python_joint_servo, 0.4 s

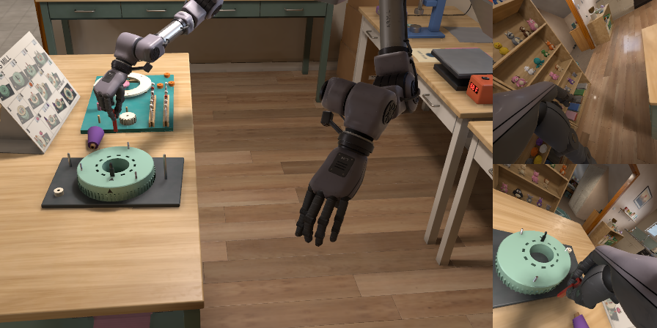R joints -22 37 103 32 -38 6, 389 -440 153, 6 3 -100, 100 6 6, 0, tips 16 38 124, 21 54 125, 5 45 63, -12 43 56, -28 40 51. L joints 24 25 91 24 -78 0, 592 424 327, 0 0 -100, -100 0 0, 96, tips 15 12 123, 26 -105 124, 5 -106 125, -16 -106 122, -40 -102 103. Torso joints 787. Base. Camera 1294 782 947, -66 -51 -55, -62 78 3
right.servo_j([-0.377, 0.641, 1.798, 0.554, -0.670, 0.110])
right.gripper.move(0.000)
right.move_thumb(0.016, 0.038, 0.124)
right.move_index(0.021, 0.054, 0.125)
right.move_middle(0.005, 0.045, 0.063)
right.move_ring(-0.012, 0.043, 0.056)
right.move_little(-0.028, 0.040, 0.051)
left.servo_j([0.422, 0.429, 1.586, 0.427, -1.361, 0.006])
left.gripper.move(0.096)
left.move_thumb(0.015, 0.012, 0.123)
left.move_index(0.026, -0.105, 0.124)
left.move_middle(0.005, -0.106, 0.125)
left.move_ring(-0.016, -0.106, 0.122)
left.move_little(-0.040, -0.102, 0.103)
torso.move(0.787)
base.move(0.000, 0.000, 0.000)

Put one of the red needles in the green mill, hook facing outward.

right.servo_j([-0.143, 0.270, 1.664, -0.138, -0.912, 0.679])
right.move_thumb(0.017, 0.048, 0.121)
right.move_index(0.020, 0.044, 0.121)
right.move_little(-0.027, 0.040, 0.051)
left.servo_j([0.423, 0.429, 1.585, 0.427, -1.361, 0.006])
